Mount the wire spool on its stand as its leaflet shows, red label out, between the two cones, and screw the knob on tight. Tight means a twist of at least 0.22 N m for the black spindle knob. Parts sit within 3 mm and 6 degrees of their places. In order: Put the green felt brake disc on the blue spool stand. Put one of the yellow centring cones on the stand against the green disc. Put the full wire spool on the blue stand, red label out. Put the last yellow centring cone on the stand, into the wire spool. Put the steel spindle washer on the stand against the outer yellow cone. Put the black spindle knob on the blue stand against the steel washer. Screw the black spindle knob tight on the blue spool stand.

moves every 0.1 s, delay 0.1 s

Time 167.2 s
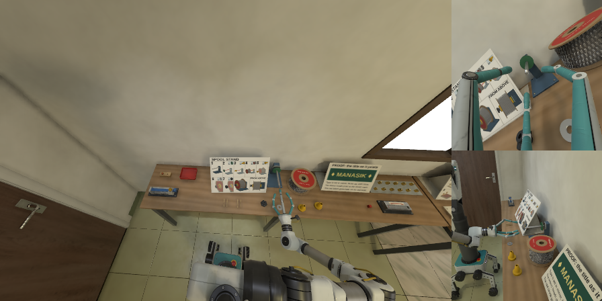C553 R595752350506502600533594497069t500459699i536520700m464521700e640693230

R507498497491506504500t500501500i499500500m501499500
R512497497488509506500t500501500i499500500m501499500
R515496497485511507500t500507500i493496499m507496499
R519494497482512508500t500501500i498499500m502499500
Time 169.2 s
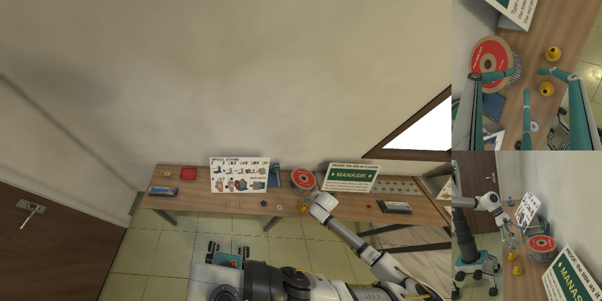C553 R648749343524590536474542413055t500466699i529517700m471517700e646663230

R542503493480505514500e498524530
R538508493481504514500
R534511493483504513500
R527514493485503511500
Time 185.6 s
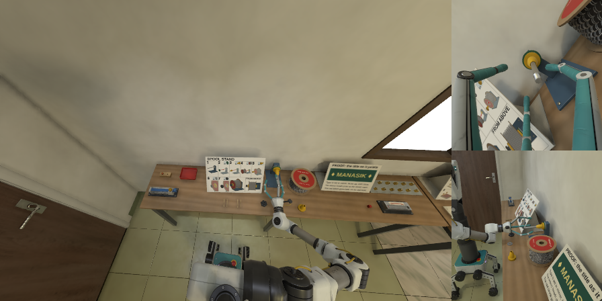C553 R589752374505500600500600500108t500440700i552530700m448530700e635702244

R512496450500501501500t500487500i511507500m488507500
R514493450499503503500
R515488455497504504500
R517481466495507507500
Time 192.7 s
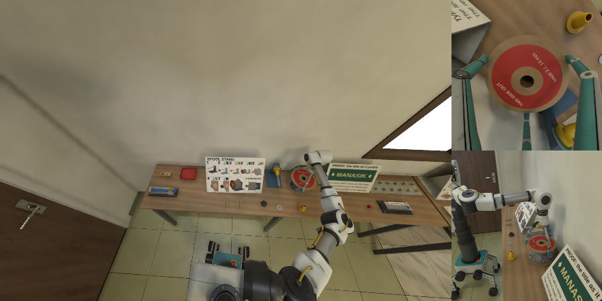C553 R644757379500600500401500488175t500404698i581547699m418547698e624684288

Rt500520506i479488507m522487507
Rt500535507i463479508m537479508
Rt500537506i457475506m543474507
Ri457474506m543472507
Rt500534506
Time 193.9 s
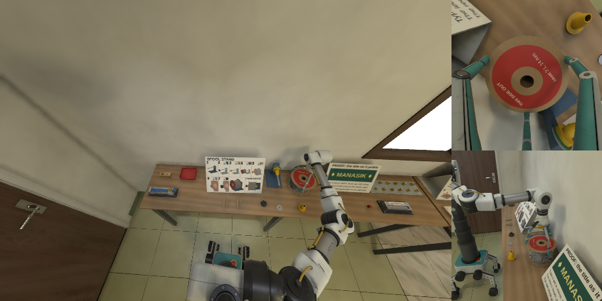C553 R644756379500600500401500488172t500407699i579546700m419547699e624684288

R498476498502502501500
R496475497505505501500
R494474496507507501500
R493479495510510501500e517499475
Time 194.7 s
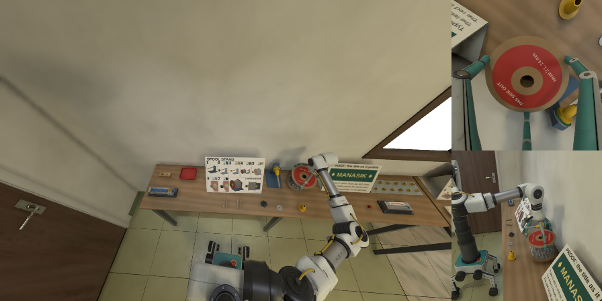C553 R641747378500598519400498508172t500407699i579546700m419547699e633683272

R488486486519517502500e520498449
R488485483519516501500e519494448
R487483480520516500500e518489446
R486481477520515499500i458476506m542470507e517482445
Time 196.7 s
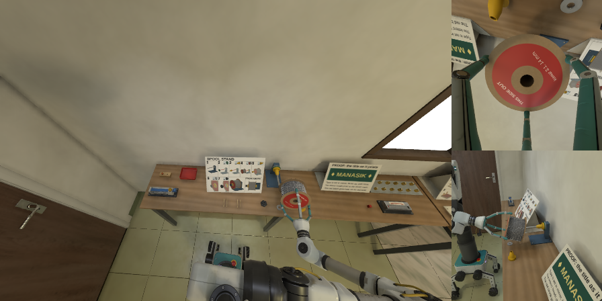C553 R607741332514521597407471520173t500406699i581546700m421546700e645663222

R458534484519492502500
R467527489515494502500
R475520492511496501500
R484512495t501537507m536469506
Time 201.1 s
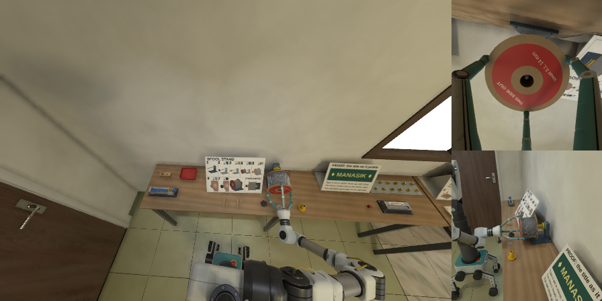C553 R595752358506496600406466505173t500406699i580546700m420545700e638695239

R500495511t503539507
R500495515t503539507
R500495517t503539507
R500495517t503539507
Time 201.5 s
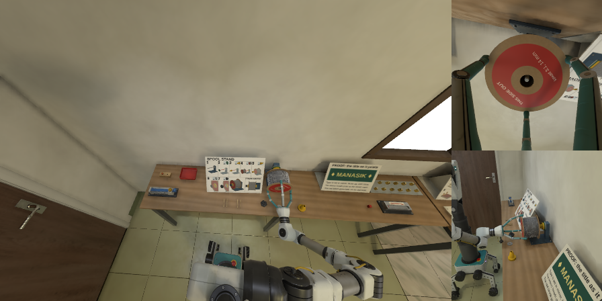C553 R595752363506496600406466504173t500406699i580546700m420545700e637696241

R500496517501500499500t503539507
R499496516t503539507e499501510
R499495514t503539507
R499496512t503539507m531471506
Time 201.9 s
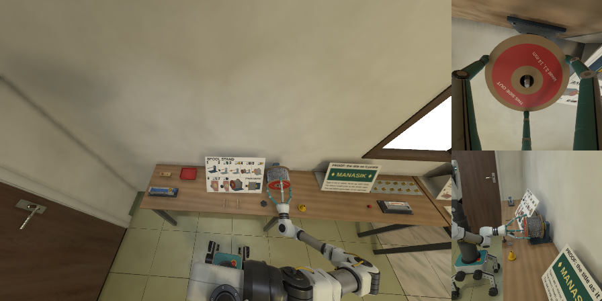C553 R596752368506497600406466505173t500406699i580546700m420545700e637697244

R499496509t503539507
R499495506t503539507
R499495503t503539507
Rt503539507i455475507
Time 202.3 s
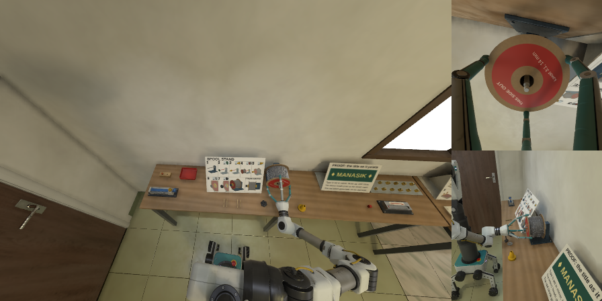C553 R596752370506497600406466505173t500406699i580546700m420545700e636698245

Rt503540507
Rt503540507
Rt503540507
Rt503540507
R499497501501500500500t502528506i469483507m522481505
Rt501508502i491495503m506494502
Rt500499500i501500500m499500500
Rt500499500i500501500
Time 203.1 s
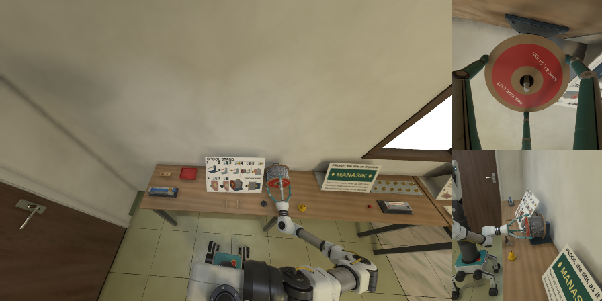C553 R596752371506498600406466505175t500404698i583545699m420546700e636698245

Rt500500501i499502501m497501500
Rt500500501i498501501m497502499
Rt500496499i501503499m495504497
Rt500491496i506506495m490506494
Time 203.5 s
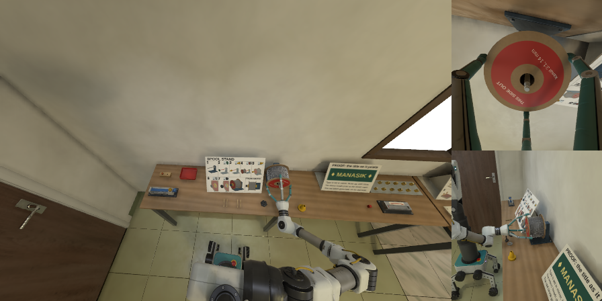C553 R596751371506496600406466505175t500400697i587548698m417547699e636698246

Rt500491495i508507494m492505495
Ri505504496
Rt500501499i501500499
Rt500503501i499499501
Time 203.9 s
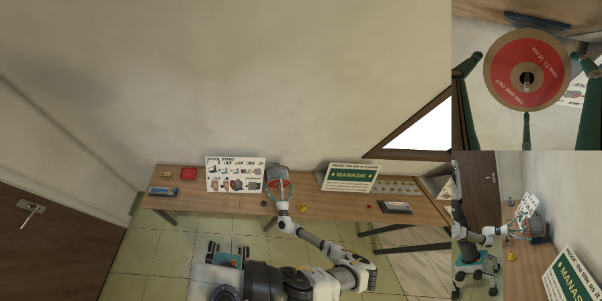C553 R596751371506496600406466505175t500392693i593554693m408553694e636698246

Rt500502501i499499501
hold
R499499498
R499499496
R498499492
R498498486
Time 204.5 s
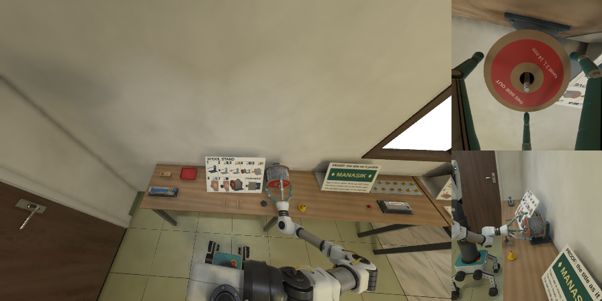C553 R596752370506497600406466505175t500393693i593553693m408553694e637698245

R498498480
R498498474
R497498470
R497499467
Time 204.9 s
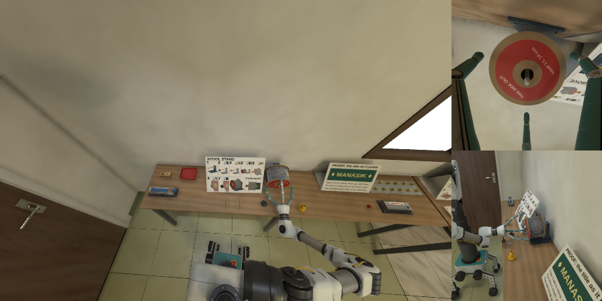C553 R596752363506497600406466505175t500393693i593553693m408553694e638696242

R497498467
R497499469
R497498473
R497499479
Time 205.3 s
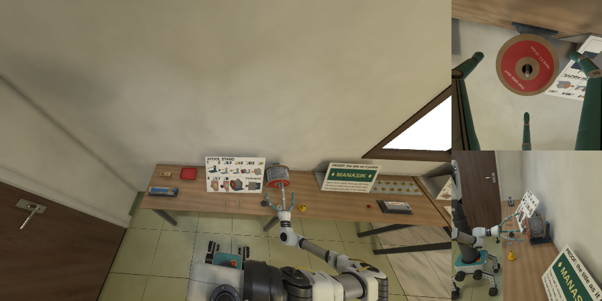C553 R595752353506497600406466505175t500393693i593553693m408553694e639693237

R497498486
R499499492
hold
R499499498
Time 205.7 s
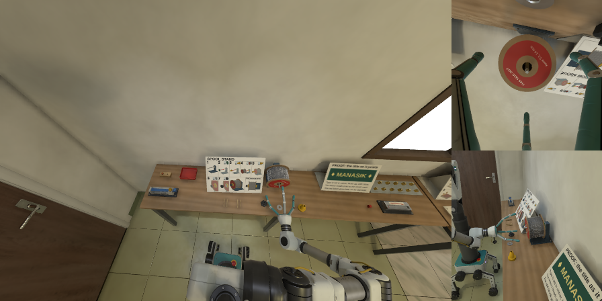C553 R595752350506497600406466505175t500393693i593553693m408553694e640692236

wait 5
R499499500
hold
hold
hold
R499498499499500499500t500504502i497498502m504498502
R499496498498499497500t500509506i492495506m508496506
R500494498495499494500t500512505i489494505m510494505
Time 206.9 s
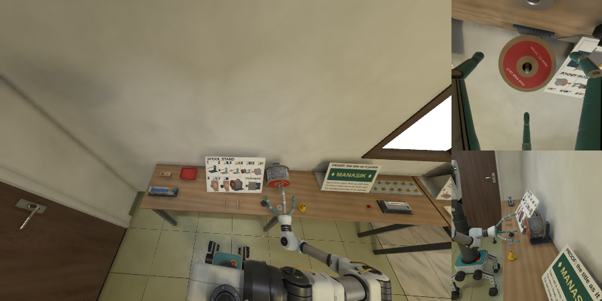C553 R595752350506497600406467505175t500396695i591552695m410552695e640692236

R500491497493498490500t500512503i489494503m510494503
R500488497491497487500t500511501i491495501m511494501
R500486497489497484500t500512500i491495500m511494500
R501484498487496482500t500512500i489493500m510494500
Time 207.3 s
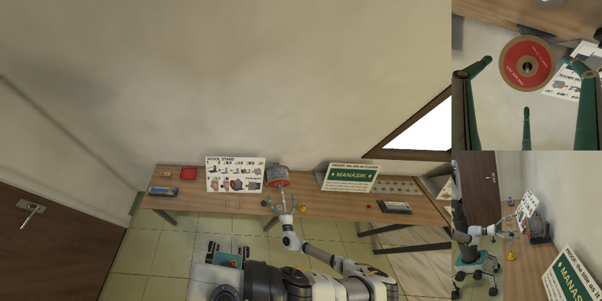C553 R595750349504505600403477505163t500412700i577544699m425543700e642685233

R500483500486495481500t500512500i489494500m510494500
R501482502486495480500t500512500i489494500m510494500
R500482504486494480500t500512500i489494500m510494500
R500482506486493480500t500512500i489493500m510494500
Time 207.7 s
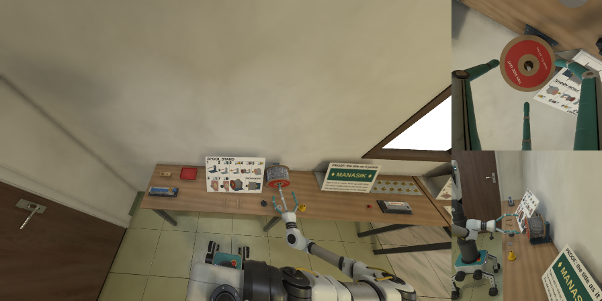C553 R596746350502519598400499502129t500429700i562536699m438535700e645675230

R500482509486493480500t500512500i489493500m510494500
R500482512486492480500t500512500i489494500m510494500
R499483515487492480500t500512500i489494500m510494500
R499483518487491480500t500512500i489494500m511494500
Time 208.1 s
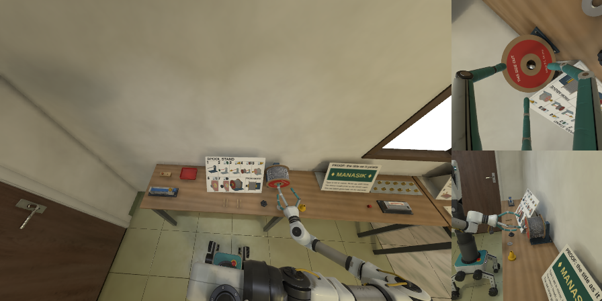C552 R596742353500534594403521492097t500446700i548527699m451528700e646668228

R498483520488490481500t500501500i499499500m501500500
R498483521488489481500t500509499i489494499m511494499
R497483522488488481500t500503500i498499500m502499500
R496484522488487482500t500503500i497498500m504498500
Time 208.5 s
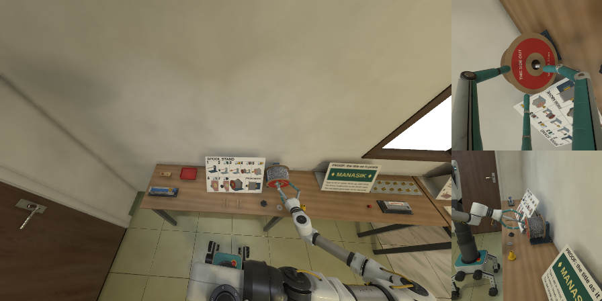C553 R597738359499547588411539478074t500456699i537521699m462522699e646667230

R495485521488486482500
R494485519488485482500
R493486517488485483500
R491486514487485483500
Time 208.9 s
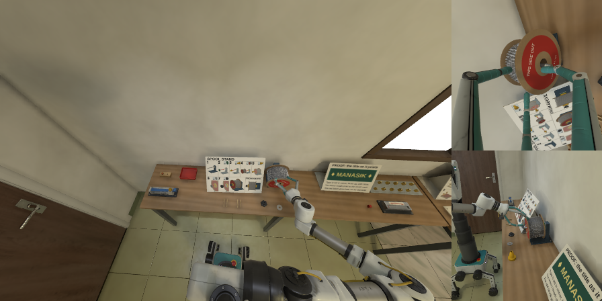C553 R596734366496559581425552459074t500456699i537521699m462522699e646669235

R491487512487485484500e499498524
R490487509487484484500
R490487507487484484500
R489487504487483484500
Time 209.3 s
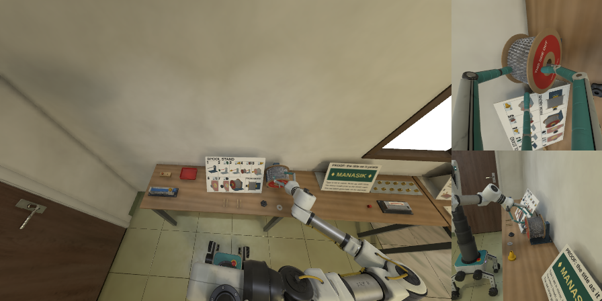C553 R593731369495570571443556440074t500456699i537521699m462522699e645669243

R489487502487483485500
R489487499487484485500
R488487498486484485500
R488488496486484486500
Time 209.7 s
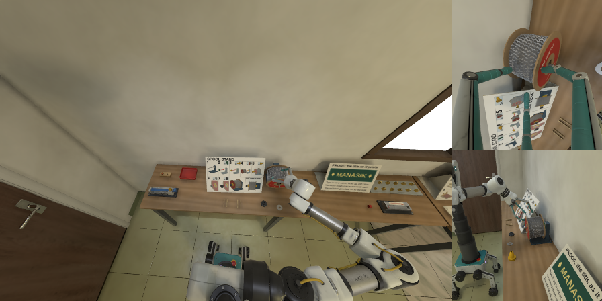C553 R590728369495580560465555424074t500456699i537521699m462522699e644668252

R488488496487485487500
R489489495488486488500
R491490495490488490500
R493492496493491492500
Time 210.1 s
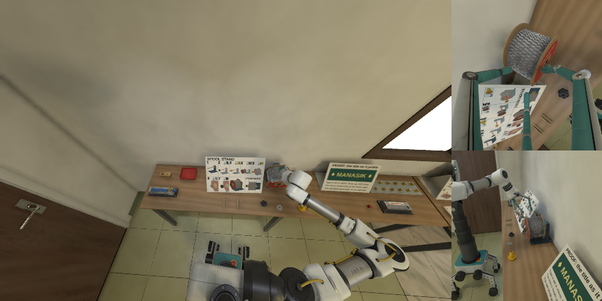C553 R587725367499588547486547413074t500456699i537521699m462522699e642667261

R495494497495494495500
R496497497497497497500
R498498498
hold
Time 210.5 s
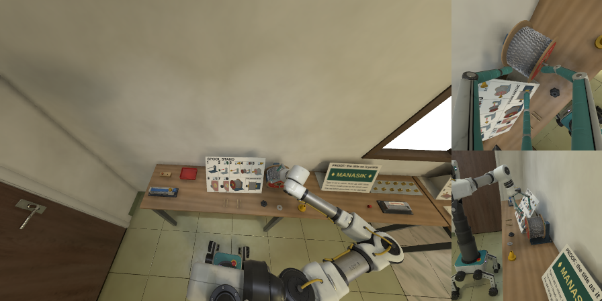C553 R586724366501591542495542409074t500456699i537521699m462522699e641666264

hold
hold
B499497500
B496489500
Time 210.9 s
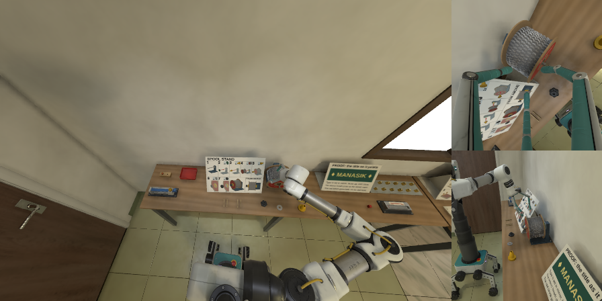C553 R586724366501591542495542409074t500456699i537521699m462522699e642666263

B492478500
B488467500
B485457499
B482450499
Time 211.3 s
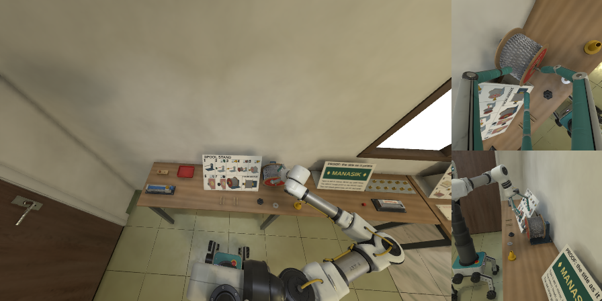C553 R589724365501591542495542409074t500456699i537521699m462522699e646666262

B480445500
B479443500
B479443499
R497498500 B479444499
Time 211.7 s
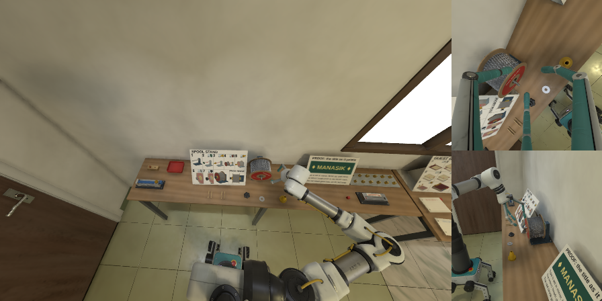C553 R587724366501591542495542409074t500456699i537521699m462522699e642666263

B480448500
B483454500
B486461499
B489470499
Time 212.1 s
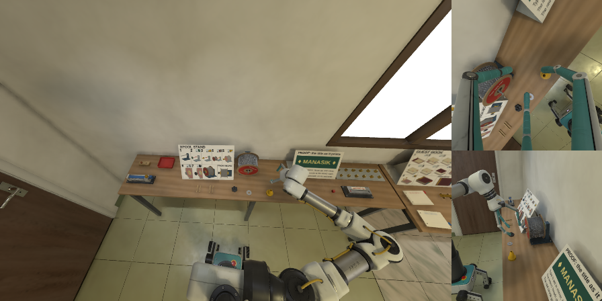C552 R585724366500591542495542409074t500456699i537521699m462522699e639666265

B493482500
B498493500
hold
hold
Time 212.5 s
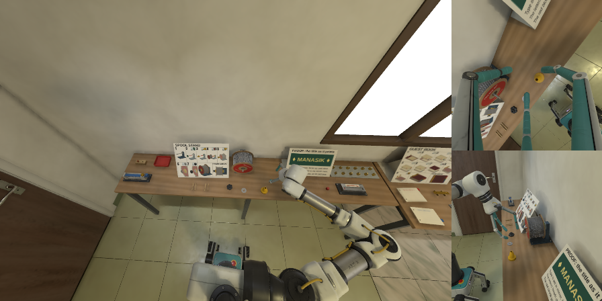C553 R583724367501591542495542409074t500456699i537521699m462522699e638666266

hold
hold
hold
hold
